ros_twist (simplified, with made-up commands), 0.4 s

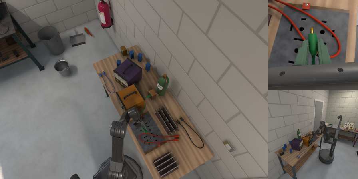R 467 112 119, 1 -67 -74, -100 -2 1, 16. Base. Camera 142 -161 1793, 28 35 -90, 76 -65 -2

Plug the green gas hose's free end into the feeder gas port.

twist: {linear: {x: -0.138, y: 0.150, z: 0.031}, angular: {x: -0.29, y: -0.02, z: 0.79}}
gripper: {position: 0.000}
cmd_vel: {linear: {x: 0.000, y: 0.000}, angular: {z: 0.000}}
